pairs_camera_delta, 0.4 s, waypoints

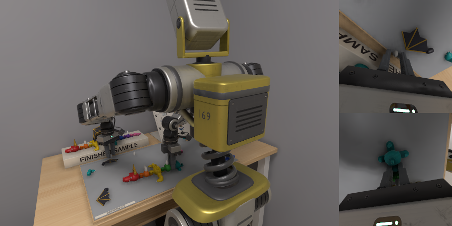R 11 247 909, 4 96 27, 41 23 -88, 16. L -318 222 1041, 4 96 27, -49 25 -84, 25. Base. Camera 516, -4 -96 -27

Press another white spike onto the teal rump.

R: position x=+0 y=+1 z=+0 grip=+27 | L: position x=+0 y=+5 z=+1 rotation rx=+0.1 ry=+0.0 rz=+0.0 grip=-25
